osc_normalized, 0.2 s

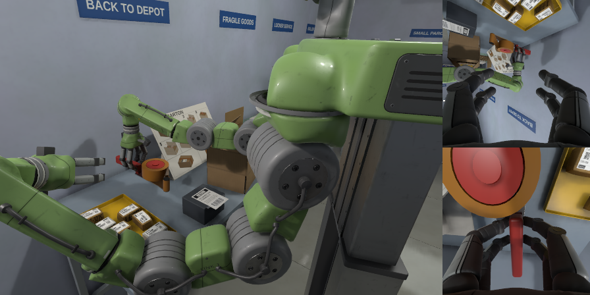R 673 -228 113, 3 1 -100, 21 98 1, 15, tips 18 -15 147, 18 16 147, -18 16 146, -18 -15 146. L 552 145 317, 24 -87 -44, 96 27 -1, 76, tips 19 46 147, 18 -46 147, -18 -46 147, -18 46 147. Base. Camera 101 553 614, 23 -88 -41, -96 -26 3

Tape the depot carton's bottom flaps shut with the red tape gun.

[0.003, -0.002, 0.324, 0.002, -0.074, -0.004, 0.99, 0.000, -0.006, 0.001, 0.000, 0.000, 0.007, 0.000, 0.011, 0.004, 0.000, -0.007, 0.006, -0.056, -0.122, 0.032, 0.001, 0.002, 0.082, -0.20, 0.000, 0.000, 0.000, 0.000, 0.000, 0.000, 0.000, 0.000, 0.000, 0.000, 0.000, 0.000, 0.000, 0.000, 0.000]
